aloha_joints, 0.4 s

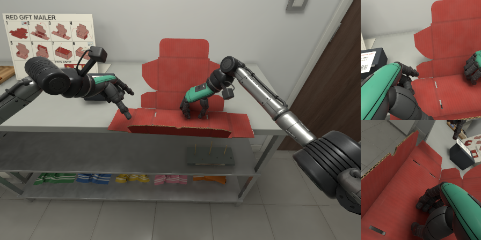R joints 64 15 -43 58 75 -80 -59, 596 -52 897, 2 0 -100, 11 99 0, 28, tips 14 25 124, 21 67 125, 4 69 125, -13 70 122, -27 73 109. L joints 47 56 -37 114 57 -64 62, 539 159 1001, 6 -51 -86, -99 -13 0, 71, tips 15 12 123, 16 -106 124, 6 -43 75, -10 -40 66, -21 -39 60. Torso joints 265. Base. Head 0 38. Camera 127 0 1323, 72 0 -69, 0 -100 0
[0.826, 0.972, -0.647, 1.993, 1.002, -1.109, 1.085, 0.74, 0.015, 0.012, 0.123, 0.016, -0.106, 0.124, 0.006, -0.043, 0.075, -0.010, -0.040, 0.066, -0.021, -0.039, 0.060, 1.120, 0.269, -0.755, 1.019, 1.308, -1.391, -1.023, 0.29, 0.014, 0.025, 0.124, 0.021, 0.067, 0.125, 0.004, 0.069, 0.125, -0.013, 0.070, 0.122, -0.027, 0.073, 0.109, 0.265, 0.000, 0.000, 0.000, 0.000, 0.665]

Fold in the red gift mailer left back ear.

[0.809, 0.977, -0.569, 1.728, 1.360, -1.043, 0.920, 0.74, 0.015, 0.012, 0.123, 0.015, -0.106, 0.124, 0.006, -0.043, 0.075, -0.010, -0.040, 0.067, -0.021, -0.039, 0.060, 1.105, 0.261, -0.755, 0.987, 1.313, -1.374, -1.050, 0.31, 0.015, 0.024, 0.125, 0.021, 0.069, 0.125, 0.004, 0.070, 0.126, -0.013, 0.070, 0.122, -0.027, 0.073, 0.109, 0.264, 0.000, 0.000, 0.000, -0.001, 0.664]
